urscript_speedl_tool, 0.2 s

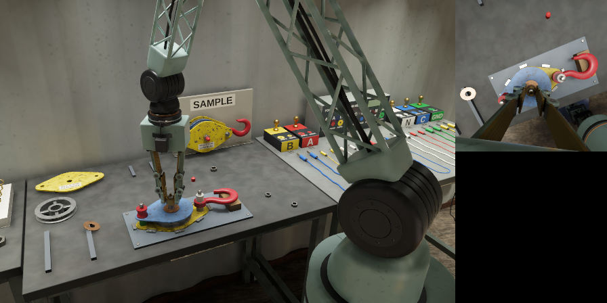R -163 601 932, 0 100 0, 100 0 -9, 27. Camera 694, 0 44 90, 100 -1 0

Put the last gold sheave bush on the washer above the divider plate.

speedl(in_tool([-0.001, 0.001, 0.061, 0.00, 0.00, 0.00]), a=5)
rq_move(233)
